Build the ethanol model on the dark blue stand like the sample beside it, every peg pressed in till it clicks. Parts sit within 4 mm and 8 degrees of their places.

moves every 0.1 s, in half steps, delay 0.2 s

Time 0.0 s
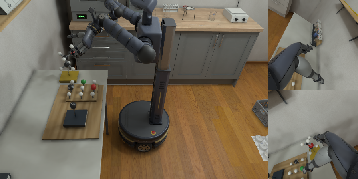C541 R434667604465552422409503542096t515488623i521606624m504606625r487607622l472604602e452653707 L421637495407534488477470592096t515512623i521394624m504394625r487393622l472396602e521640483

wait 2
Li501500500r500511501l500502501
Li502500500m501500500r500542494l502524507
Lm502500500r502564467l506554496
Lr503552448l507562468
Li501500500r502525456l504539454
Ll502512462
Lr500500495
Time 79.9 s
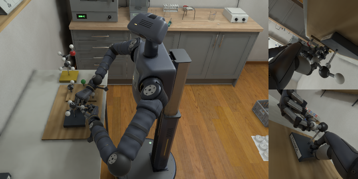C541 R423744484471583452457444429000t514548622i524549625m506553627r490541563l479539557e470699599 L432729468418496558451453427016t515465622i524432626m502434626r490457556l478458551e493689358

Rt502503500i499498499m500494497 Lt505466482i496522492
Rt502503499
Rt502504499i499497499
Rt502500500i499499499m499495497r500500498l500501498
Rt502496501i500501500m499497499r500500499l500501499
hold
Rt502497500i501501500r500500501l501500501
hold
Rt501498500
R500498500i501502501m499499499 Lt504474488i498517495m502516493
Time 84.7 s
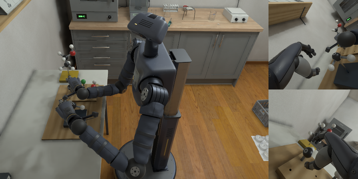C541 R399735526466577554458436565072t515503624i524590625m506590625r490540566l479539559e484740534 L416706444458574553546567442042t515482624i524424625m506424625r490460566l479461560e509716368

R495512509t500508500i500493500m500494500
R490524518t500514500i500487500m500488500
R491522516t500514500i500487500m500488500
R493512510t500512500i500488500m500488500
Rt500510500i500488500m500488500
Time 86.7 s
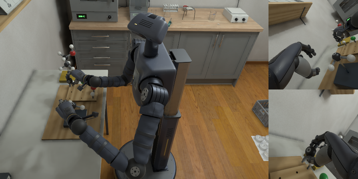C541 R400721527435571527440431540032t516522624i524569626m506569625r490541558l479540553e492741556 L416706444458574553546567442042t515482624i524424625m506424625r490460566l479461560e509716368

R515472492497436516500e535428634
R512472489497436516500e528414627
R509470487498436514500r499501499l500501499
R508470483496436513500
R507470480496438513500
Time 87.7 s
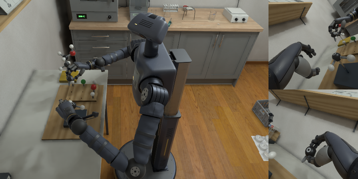C541 R406705515441552439454416472032t516522624i524569626m506569625r490542556l478542551e502707607 L416706444458574553546567442042t515482624i524424625m506424625r490460566l479461560e509716367

R501468457502440510500e424498477
R501470455503440508500
R502472450506440508500
R503472446506440508500
R506474443509440508500
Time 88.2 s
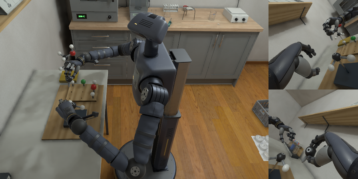C541 R408696503479550416483413453032t516522624i524569626m506569625r490542556l478542551e485705603 L416706444458574553546567442042t515482624i524424625m506424625r490460566l479461560e509716367

R505480440515442508500
R508486434519446509500
R511490429523450507500t500521494i498489497r500501499
R513498426527454509500
R513508429529458510500
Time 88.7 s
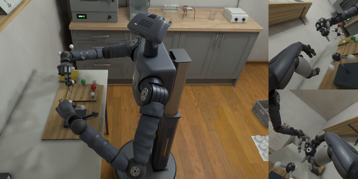C541 R412692486519560423518420443032t516522624i524569626m506569625r490542556l478542551e458701585 L416706444458574553546567442042t515482624i524424625m506424625r490460566l479461560e509716368

R512524438526464507500
R509534454519474506500
R506540476510486504500
R503536494
R500522503
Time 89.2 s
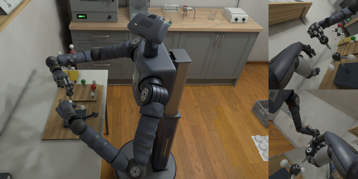C541 R416699471537577448544436437032t514522624i523568625m506570625r490543556l478542551e440693562 L416706444458574553546567442042t515482624i524424625m506424625r490460566l479461560e509716368

R500508503
hold
hold
R504500498501500501500
R506502500t502521495
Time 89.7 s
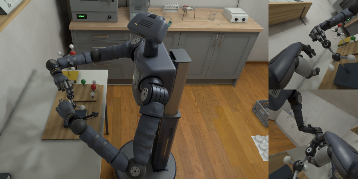C541 R416702471537577448544436437032t514522624i523568625m506570625r490543556l478542551e441694562 L416706444458574553546567442042t515482624i524424625m506424625r490460566l479461560e509716368

R504504501
R501506501
R500508500
R500510500
R500510500
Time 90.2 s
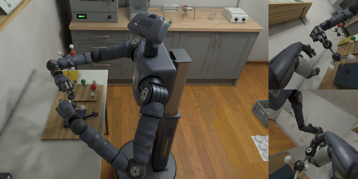C541 R416703471536578448544437436032t514522624i523568625m506569625r490543556l478542551e441695562 L416706444458574553546567442042t515482624i524424625m506424625r490460566l479461560e509716368

R500508500
hold
R501502499
hold
hold
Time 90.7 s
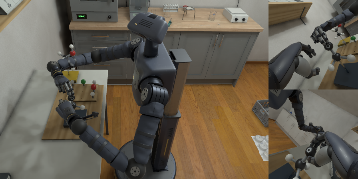C541 R416705471536577448544437436032t514522624i523568625m506569625r490543556l478542551e441696562 L416706444458574553546567442042t515482624i524424625m506424625r490460566l479461560e509716368

R501504501t503526492i499488496m500488495
R500508503t505538485i498481494m500482492r500500501
R500512503t505540484i498480494m500481492
R499514501501498501500t505541483i497479493m499479491
R499516501i497478492
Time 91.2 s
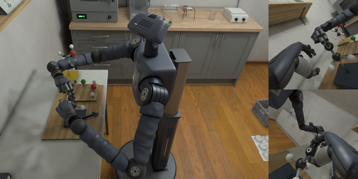C541 R416706471536577448544437437031t515523624i524568625m506570625r490543556l478542551e441696562 L416706444458574553546567442042t515482624i524424625m506424625r490460566l479461560e509716368

R499516501
hold
hold
R499520501t505538484i498476492m500477491r500500499
R499522501
R499524501
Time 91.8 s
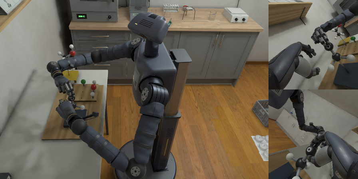C541 R416706472536577448545437437030t515525624i523570625m505570625r490543556l478542551e441696562 L416706444458574553546567442042t515482624i524424625m506424625r490460566l479461560e509716368

R499526501503498500500
R497530503
R496534504
R497538506
R497540506
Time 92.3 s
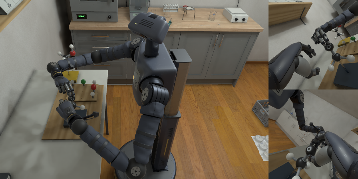C541 R416707472537576447546436439030t516527623i525572626m505571625r490543556l478542551e441696561 L416706444458574553546567442042t515482624i524424625m506424625r490460566l479461560e509716368

hold
R499536504
R499526504
R500516503
R500510503
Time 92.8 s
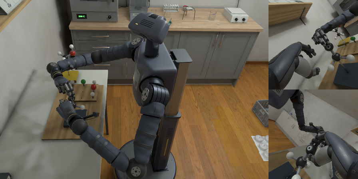C541 R415707472537576446545435439030t516529623i525574626m505574625r490543556l478542551e441697561 L416706444458574553546567442042t515482624i524424625m506424625r490460566l479461560e509716368

R500502503
R500498503t504535484i496474492m500475491
R500494503
Rt504538483i497477493m500478492
hold
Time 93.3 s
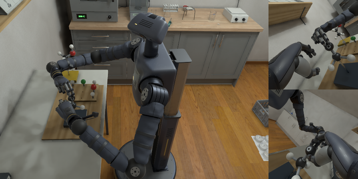C541 R416707472537577448545436438030t516526624i524571626m505571625r490543556l478542551e441696562 L416706444458574553546567442042t515482624i524424625m506424625r490460566l479461560e509716368

hold
R501500501500500500500
hold
hold
Rt504540482
Rt502526492i498487497m500487496 Lt500494500i500507500m500506500
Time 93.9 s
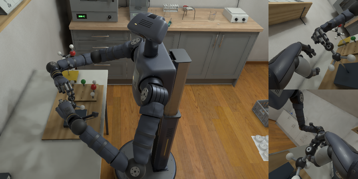C541 R416706472537577448545436438030t516525624i525570626m505570625r490543556l478542551e441696561 L416706444458574553546567442042t515482624i524424625m506424625r490460566l479461560e509716368

Rt500505499i500498499m500498499 Lt500489500i500512500m500512500
Rt500499500i500501500m500501500 Lt500489500i500511500m500512500
Rt500498500i500503500m500503500 Lt500495500i500506500m500505500
Rt500497499i500503500m500503500 Lt500498500i500503500m500503500
Rt500493500i500506500m500506500r500499501l500499501 Lt500498500
Rt500486500i499512500m501514500r500499502l501497503 Li499502499m500503499
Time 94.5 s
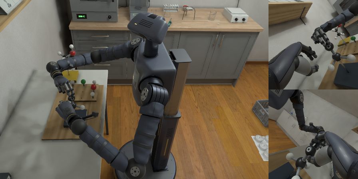C541 R416706472537577448545436437035t516523624i525572626m505573625r490543556l478542551e441696562 L416706444458574553546567442020t515471624i524436625m506436625r490460566l479461560e509716368

Rt500489501i499510500m501511500r500498506l501497504 Lt500500501i499500500m500501500
Rm501505499r500499504l501499505 Lt500499500i500501500m500501500
Ri499501500m501499500l500500504 Li501499500m500499500
R497494503r500500502l500500502
R491480513501500501500l500500502 Li500499500
